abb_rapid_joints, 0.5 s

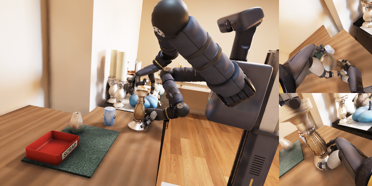R joints 83 -5 -119 116 -164 103 11, 428 124 28, 53 64 -56, 77 -63 1, 41, tips 18 8 125, 17 85 126, 6 44 67, -10 42 59, -22 40 54. L joints 133 37 -113 132 81 -81 107, 432 128 199, 0 0 -100, -97 -26 0, 77, tips 15 -1 124, 24 -93 125, 7 -94 125, -10 -41 66, -21 -39 60. Torso joints 598. Camera 154 874 397, 35 -90 -26, -91 -39 11
T_ROB_R: MoveAbsJ [83.1,-4.8,-119.5,115.9,-164.0,102.9,10.7], vmax, fine, tool0;
T_ROB_R: g_MoveTo 41.1;
T_ROB_R: Set_thumb [18.0,8.5,124.6];
T_ROB_R: Set_index [16.9,85.4,125.6];
T_ROB_R: Set_middle [6.1,43.7,66.6];
T_ROB_R: Set_ring [-10.3,41.7,59.1];
T_ROB_R: Set_little [-21.8,40.0,53.5];
T_ROB_L: MoveAbsJ [132.8,37.4,-113.5,132.5,81.4,-80.9,107.2], vmax, fine, tool0;
T_ROB_L: g_MoveTo 77.1;
T_ROB_L: Set_thumb [15.3,-1.1,124.4];
T_ROB_L: Set_index [23.9,-92.8,125.4];
T_ROB_L: Set_middle [6.5,-93.7,125.1];
T_ROB_L: Set_ring [-10.0,-40.5,66.0];
T_ROB_L: Set_little [-21.5,-38.6,59.6];
Set_torso [597.8];

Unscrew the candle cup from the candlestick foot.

T_ROB_R: MoveAbsJ [82.8,-4.7,-119.6,115.5,-163.7,102.2,10.6], vmax, fine, tool0;
T_ROB_R: g_MoveTo 26.3;
T_ROB_R: Set_thumb [14.9,13.1,124.5];
T_ROB_R: Set_index [15.1,79.6,125.5];
T_ROB_R: Set_middle [6.1,43.7,66.5];
T_ROB_R: Set_ring [-10.4,41.7,58.7];
T_ROB_R: Set_little [-21.5,40.1,53.4];
T_ROB_L: MoveAbsJ [131.9,37.4,-114.0,132.7,80.3,-80.6,108.0], vmax, fine, tool0;
T_ROB_L: g_MoveTo 67.8;
T_ROB_L: Set_thumb [15.3,-3.0,124.6];
T_ROB_L: Set_index [23.8,-85.3,125.1];
T_ROB_L: Set_middle [6.5,-86.4,125.1];
T_ROB_L: Set_ring [-10.0,-40.3,66.7];
T_ROB_L: Set_little [-21.3,-39.5,59.6];
